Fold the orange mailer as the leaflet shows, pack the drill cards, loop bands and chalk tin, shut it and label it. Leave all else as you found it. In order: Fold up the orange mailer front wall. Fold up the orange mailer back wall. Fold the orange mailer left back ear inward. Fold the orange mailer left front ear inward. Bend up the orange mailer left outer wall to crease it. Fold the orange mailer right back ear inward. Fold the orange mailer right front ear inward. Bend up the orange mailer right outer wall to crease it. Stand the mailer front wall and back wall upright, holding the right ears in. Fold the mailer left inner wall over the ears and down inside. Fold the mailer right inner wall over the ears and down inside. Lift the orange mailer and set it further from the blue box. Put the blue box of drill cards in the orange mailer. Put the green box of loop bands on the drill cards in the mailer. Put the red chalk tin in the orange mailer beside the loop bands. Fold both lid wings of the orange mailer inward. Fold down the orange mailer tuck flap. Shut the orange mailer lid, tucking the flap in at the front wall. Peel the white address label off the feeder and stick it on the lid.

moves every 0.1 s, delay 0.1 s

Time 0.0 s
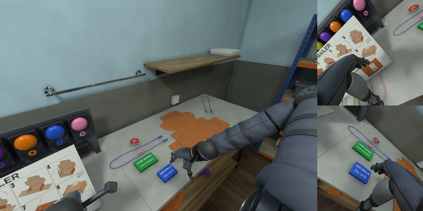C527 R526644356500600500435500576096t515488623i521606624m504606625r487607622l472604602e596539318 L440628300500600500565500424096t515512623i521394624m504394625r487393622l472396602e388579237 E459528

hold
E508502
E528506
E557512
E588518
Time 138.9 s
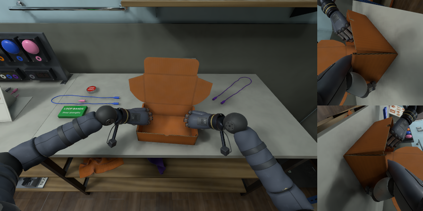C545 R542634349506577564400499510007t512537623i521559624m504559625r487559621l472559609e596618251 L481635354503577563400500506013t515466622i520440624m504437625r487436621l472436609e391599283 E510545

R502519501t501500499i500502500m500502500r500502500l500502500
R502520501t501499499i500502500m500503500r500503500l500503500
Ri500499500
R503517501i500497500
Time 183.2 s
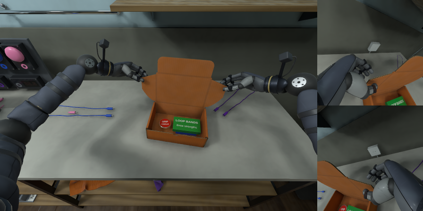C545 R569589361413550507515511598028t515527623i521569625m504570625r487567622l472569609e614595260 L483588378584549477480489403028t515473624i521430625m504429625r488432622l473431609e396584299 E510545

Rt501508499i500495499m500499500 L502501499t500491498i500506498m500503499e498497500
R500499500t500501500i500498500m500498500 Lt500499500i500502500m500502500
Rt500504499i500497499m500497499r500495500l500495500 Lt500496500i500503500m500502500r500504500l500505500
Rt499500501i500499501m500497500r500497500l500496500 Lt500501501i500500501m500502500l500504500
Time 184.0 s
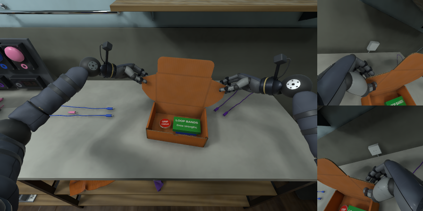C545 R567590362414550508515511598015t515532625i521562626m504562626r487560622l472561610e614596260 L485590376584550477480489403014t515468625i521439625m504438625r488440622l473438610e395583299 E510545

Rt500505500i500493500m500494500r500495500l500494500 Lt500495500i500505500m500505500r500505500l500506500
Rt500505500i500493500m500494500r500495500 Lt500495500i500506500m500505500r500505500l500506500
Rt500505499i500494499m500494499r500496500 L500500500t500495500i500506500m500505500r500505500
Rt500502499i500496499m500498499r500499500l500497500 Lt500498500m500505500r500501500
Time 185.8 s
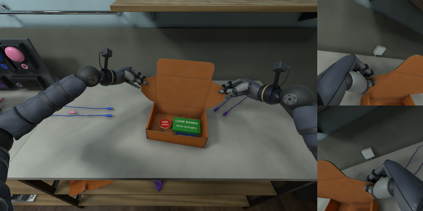C545 R565590357419551529537507593000t515540624i522552626m504553625r488553622l472549610e618599250 L485590371586550499502494400000t515460624i521448626m504447625r488446622l473450610e387582292 E510545

R492500489500515501500 L504501487499485499500
R491500491498516502500 L506501489497485498500
R490501493497516503500 L506501490496484498500
R489501493497516503500 L507501490496484498500
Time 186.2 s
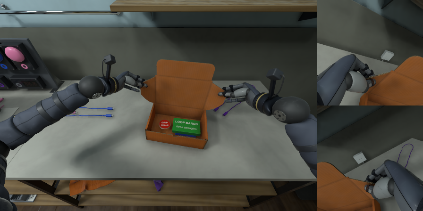C545 R564590352428550548558506581000t515540624i522552626m504553625r488554622l472549610e616603245 L485590367585549519525494403000t515460624i521448626m504447625r488447622l473450610e386586289 E510545

R488501493497516503500 L508501490496484498500
R488501494497515503500 L509501491496484498500
R488501496497515504500e479511515 L510501492496484498500e523514512
R487501497497516504500 L510501493496485498500
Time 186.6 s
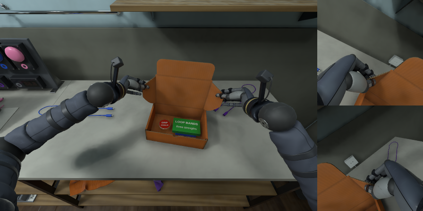C545 R561590349439549562575511565000t515540624i522552626m504553625r488553621l472549610e608610248 L487590363579549537548488413000t515460624i521447626m504447625r488447622l473450610e393593291 E510545

R487501497497516503500 L510501493496485498500
R486501497497515503500 L511501493495485498500
R486501498497515503500 L511501493496484498500
R487502498497515504500 L512502494496484498500
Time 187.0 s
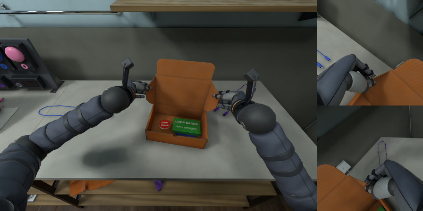C545 R557590348453549574588517545000t515539624i522552626m504553625r488552621l472549610e598614255 L490590361570549552566483427000t515460624i521447626m504447625r488447622l473450610e404598296 E510545

R486502498497515504500e473503520 L512502494496485497500
R485503498498515504500t504522490 L513503493496486497500
R485504497499514504500 L512504491498487497500
R486507493501512504500 L510508488500489496500
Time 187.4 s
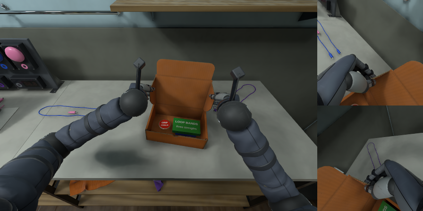C545 R554590347470549582595522522000t515539624i522552626m504554625r488553622l472549610e587616263 L493590359557549566581478446000t515461625i521447626m504446625r488446622l473450610e419603301 E510545

R487514484506507502500 L506515480505493496500e511521486
R489522475511502500500 L502523473510497496500e499532468
R491529473512500498500e504524452 L499529471512499498500e492537456
R492532476512501496500e501522450 L499532475512499500500e491534453
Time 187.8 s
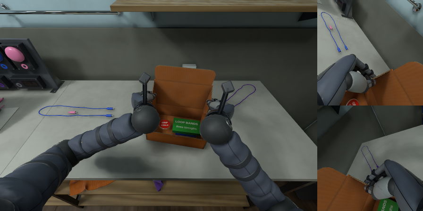C545 R550594341481539590597522511000t515539624i522552626m504555626r488554622l472549610e584621258 L493594351550538577586478455000t515461625i522447626m504445626r488445623l473450610e424611296 E510545

R493532482510504493500e499516461 L499532481511496503500e498529459
R495528488507506492500e493512472 L500528487509494505500e505522467
R497519495502504495500e491508484 L502519494504496504500e506513481
R498509500499501498500 Lt504477490i498513494
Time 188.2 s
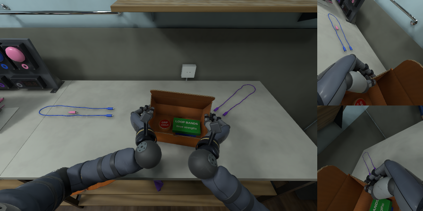C545 R549604332490524597599511507000t516539624i522552626m504554626r488553622l472549610e583628241 L491604342544524587590489457000t515460624i522448626m504446625r488446622l473450610e423623279 E510545

R498505502 L502504501499500501500
L502504502
hold
hold
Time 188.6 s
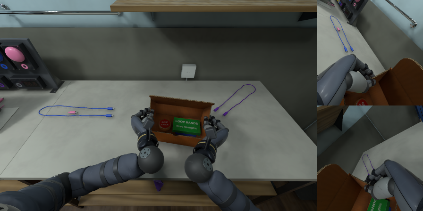C545 R548605331492523597599509506000t516539624i522552626m504554626r488553622l472549610e582629239 L491605342542523588591491459000t515460624i520448625m504446625r488447622l473450610e423624277 E510545

Le507508487
Le514516473
Le518518468
Le520516467
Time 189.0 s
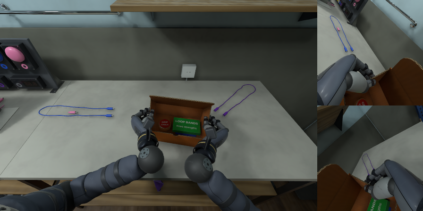C545 R548605331492523597599509506000t516539624i522552626m504553626r488553622l472549610e582629239 L491605342542523588591491459000t515460624i520447625m504446625r488447622l473450610e426627271 E510545

Le522514466
Le518509474
hold
hold
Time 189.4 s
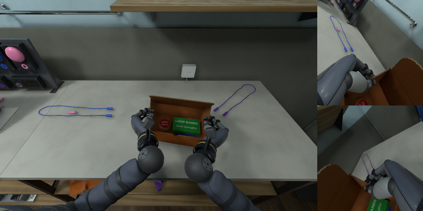C545 R548605331492523597599509506000t516539624i522552626m504553626r488553622l472549610e581629239 L491605342542523588591491459000t515460624i520447625m504446625r488447622l473450610e433633258 E510545

R499503502t503520493i498489496
R499502502t501509497i499495498m500497499r500498499 Lt504482493i500511496r500503499
R499501502t500499500i500501500m500501500r500501500 Lt503485494i500509496m501504498
R498500499499500500500t500498500i500502500m500502500r500502500l500502500 Lt503487495i500508497m500503498r500502499
R496496484t500498500i500503500m500503500r500503500l500504500e489507484 Lt502488496i499507497
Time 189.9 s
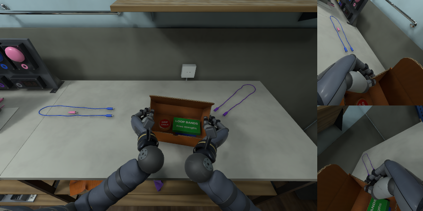C545 R548605331492524597599509506001t516538624i522553626m504554626r488553622l472549610e581629239 L491605342542523588591491459000t515461625i521447626m504446625r487447622l473450610e434633257 E510545

R496493470t500497500i500503500m500504500r500504500l500505500e489509475 Lt502489497m500502499
R503494474t500491500i500514500m500510499r500509500l499513500 Lt501490497i499506498
R512497487t500490500i500513499m500512499r500509500l500514500
R527500494i499509499m500508500r500509500l500510500 Lt501491497m500502499
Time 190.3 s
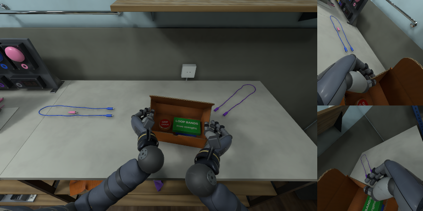C545 R547603323492524597599509506008t516535624i522557626m504559626r488557622l473554609e579631232 L491605342542523588591491459000t516461625i521447625m504446625r487447622l473450610e434633257 E510545

R536502495499499500500t499498500i499500499m500501500r500504500l500506500e535488482 Li499505498r500501500
R527505501494495499500t499492500i499506500m500506500r500510500l500510500
R511509509489491497500t500484500i500515500m500515500r500512500l499518500
R502510513487489496500t500482500i500518500m500518500r500518500l500517500 Lt501492497r500502499
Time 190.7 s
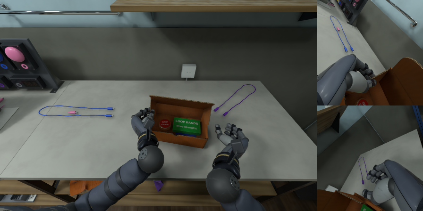C545 R559604320489528595599509509029t515525624i521569625m504569625r488569622l472570610e591627226 L491605342542523588591491459000t516461625i521447626m504446625r487447622l473450610e434633258 E510545

R501509513486488496500l501510500
R502508512486488496500t500494500 Lm500501499
R503507512486488496500l500502499e519486514
R503506512487487496500e520484514
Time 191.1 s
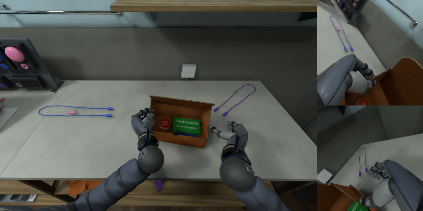C545 R560609325475547585597507525064t515508624i521586625m504586625r487586622l473587610e598623229 L491605342542523588591491459000t516461624i520447625m504446625r487447622l473450610e434633257 E510545

R503506511487487496500e518485513
R503506510487487496500l499504499e516486513
R503504510488487496500e515485514
R503504510488487496500l499503499
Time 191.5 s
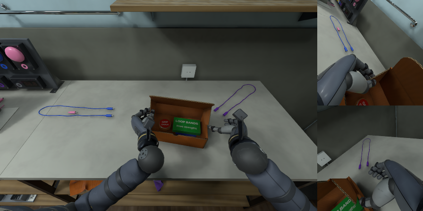C545 R561612329464564568591508542065t515507624i521587625m504587625r487587622l473586610e606617235 L491605342542523588591491459000t516461624i520447625m504446625r487447622l473450610e434633257 E510545

R502504509488487496500 Lt500492498
R501504508488486496500
R501504508488486496500
R500503509489486496500
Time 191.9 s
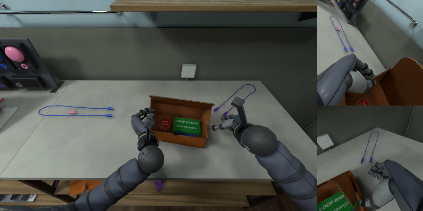C545 R561614332456577547581511557065t515507624i521587625m504587625r487587622l472589609e611610242 L491605342542523588591491459000t516461625i520447625m504446625r487447622l473450610e434633257 E510545

R500503509489486495500
R500501509489486495500
R500498510489486496500
R501494512490486496500
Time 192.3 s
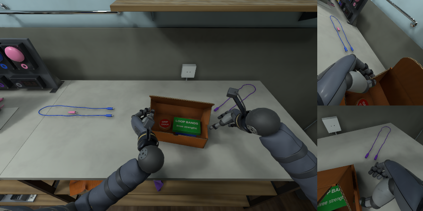C545 R561615335454586523568517571065t515507624i521587625m504587625r487587622l472589609e613605249 L491605342542523588591491459000t516461625i520447625m504446625r487447622l473450610e434633257 E510545

R502490514490486496500 Lt499492497m500501500
R503485516490485496500
R504480519491485495500
R503475521492485495500
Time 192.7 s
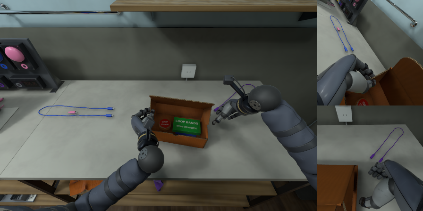C545 R562612339456590502555525580065t515507624i521587625m504587625r487587622l472589609e611598261 L491605342542523588591491459000t515461625i520447625m504446625r487447622l473450610e434633257 E510545

R499470522492484495500
R489467520493484495500
R478465517495485495500e480466536
R465469511497487494500e483461531
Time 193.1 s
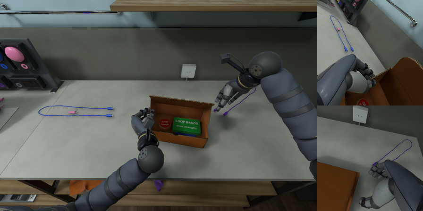C545 R561599348466592479535533588065t515507624i521587625m504587625r487587622l472589609e606586276 L491605342542524588591491459000t515461624i520447625m504446625r487447622l473450610e434633257 E510545

R456474506499490495500e484461526
R453480501501494496500e481470522
R454484499502496497500e480476518
R456487497502497497500e478482516
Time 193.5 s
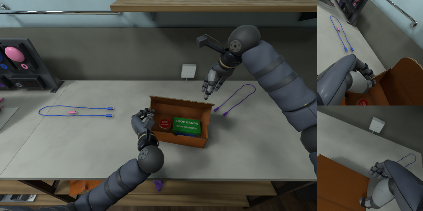C545 R544587351477593472523533592065t515507624i521587625m504587625r487587622l472589609e598571288 L492605342542523588591491459000t515461624i520447625m504446625r487447622l473450610e434633257 E510545

R459489497502497498500e479482514
R461490497501498499500e480481512
R463490497501499499500e479482511
R465490497502499499500e481480509
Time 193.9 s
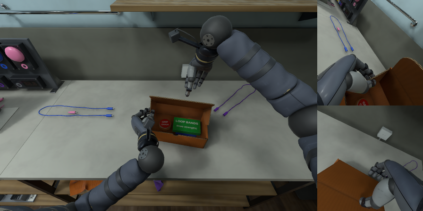C545 R526582350482595474520530593065t515507624i521587625m504587625r487587622l472589609e589562295 L492606342542524587591491459000t515461624i520447625m504446625r487447622l473450610e434633257 E510545

R467491497502499499500e483474508
R468491496502499499500e483471506
R471492497502499499500e484472504
R483494498e491482502
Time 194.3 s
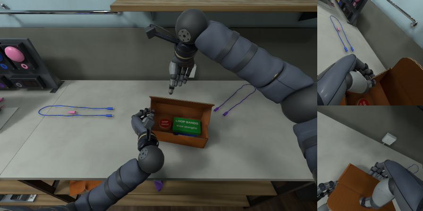C545 R513579349484596476519527594065t515507624i521587625m504587625r487587622l472589609e581551298 L492605342542524587591491459000t515461624i520447625m504446625r487447622l473450610e434633257 E510545

R495498499
hold
hold
hold
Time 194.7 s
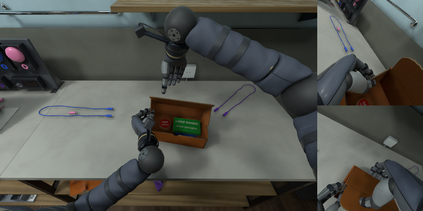C545 R507577348485596477519526595065t515507624i521587625m504587625r488587622l472589609e578547299 L492606342542524587591491459000t515461624i520447625m504446625r487447622l473450610e434633257 E510545

R500500501
R500503498
R499508491
R499509490500501500500 Lt499496499i500502499r500501500
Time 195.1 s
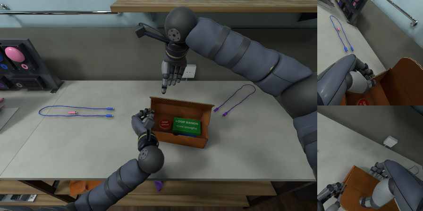C545 R506578348485596477519526595065t515507624i521587625m504587625r488587622l472589609e578547299 L492606342542524587591491459000t515461624i520447625m504446625r487447622l473450610e434633257 E510545

Lt500501500i500501500m500501500r500501500
R500501499 Lt500502500i500499500m500498500r500498500l500498500
L501500500t500503500i500497500m500497500r500497500l500497500
Lt500503500i500496500m500495500r500495500l500495500
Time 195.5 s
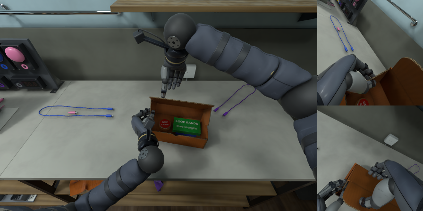C545 R506580345485596477520526595065t515507624i521587625m504587625r488587622l472589609e579549298 L492606342542524587591491459002t515463625i521446626m504446625r487447622l473449610e434633257 E510545

Lt500507500i500491500m500492500r499488501l500490500
Lt500509500i500486499m500490500r501490499l500487500
Lr501489499l500491500
Li500495500r501495499l500492500
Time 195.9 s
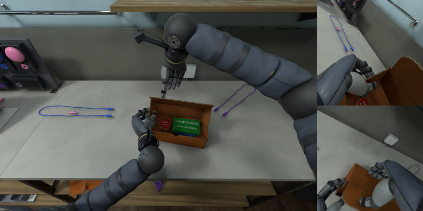C545 R506580345485596477520526595065t515507625i521587625m504587625r488587622l472589609e579549298 L492606341542524587591491459015t515468625i521439626m504438625r486437622l473441610e434633257 E510545

Li500501501r500498500l500494500
Lr500501500
hold
L497497491
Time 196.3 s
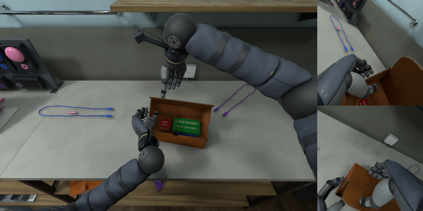C545 R506580345485596477520526595065t515507625i521587625m504587625r488587622l472589609e579549298 L492606341542524587591491459026t515474625i521432626m504433625r487431621l473430610e434633257 E510545

L492492475
L488492472
L487495484
L480499499e480498497
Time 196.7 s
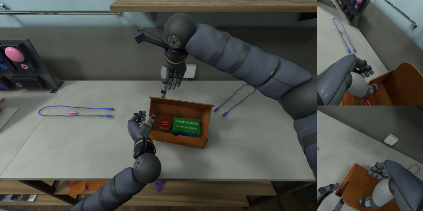C545 R506580345485596477520526595065t515507625i521587625m504587625r488587622l472589609e579549298 L489604334543524587590491458026t515474625i521433626m504433625r487432621l473430610e431634252 E510545

L467500507e466493499
Rt499499499 L467504510497502502500t500507500i500492500m500492500r500493500l500493500e463490500
L482510511493507506500t500514500i500486500m500485500r500487500l500489500e472490505
L496514511490510508500r500488500l500490499e480491511
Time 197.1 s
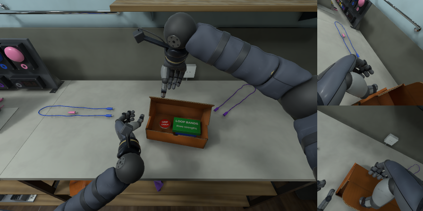C545 R506579345485596477520526595065t515507624i521587625m504587625r488587622l472589609e579549298 L477604335543526586590491457030t515475625i521431626m504431625r487430621l473428610e419631251 E510545

Rt500498500 L501516511489511509500r500493500l500493499e483491514
L500517511489511509500e482490514
L499516509489512509500
L499516507489513508500
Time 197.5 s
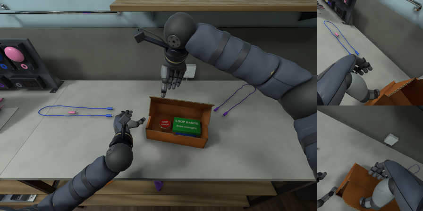C545 R506579345485596477520526595065t515506624i521587625m504587625r488587622l472589609e579549298 L477611340552545573583495445054t515487625i521419626m504418625r487418621l473416609e411627256 E510545

Rt500499501 L500515507490513507500
L500515506490513507500
L499514505490513507500
L500513503490514506500
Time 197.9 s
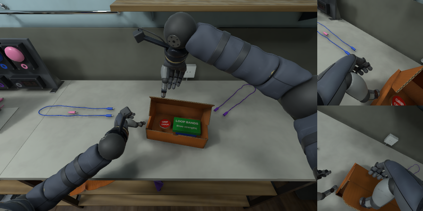C545 R506579345485596477520526595065t515507624i521587625m504587625r488587622l472589609e579549298 L477618342557559557573494432054t515488625i521419626m504418625r487418621l473416609e403621261 E510545

L500512503490514505500e482482513
Rt501499500 L500510502490515503500
L500509501490516502500
L500507501491516501500
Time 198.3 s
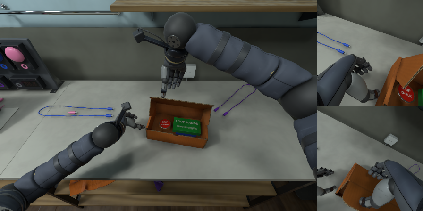C545 R506579345485596477520526595065t515507625i521587625m504587625r488587622l472589609e579549298 L477625342562572531556487418054t515488625i521419626m504418625r487418621l473416609e396614267 E510545

L500505501492516500500
Rt501499499 L501502500493516499500
L502500500493516497500
L503499501494516495500
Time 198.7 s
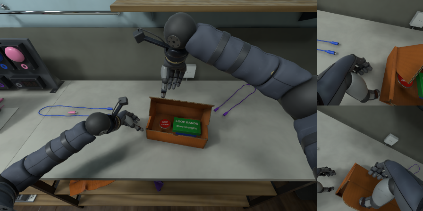C545 R506580345485596477520526595065t515506625i521587625m504587625r488587622l472589609e579549298 L477627342566575506535477409054t515488625i521419626m504418625r487418621l473416609e390607270 E510545

L504499502495516493500
L505498504497515491500
L505498506498514489500
Rt500500501 L504497508500512487500
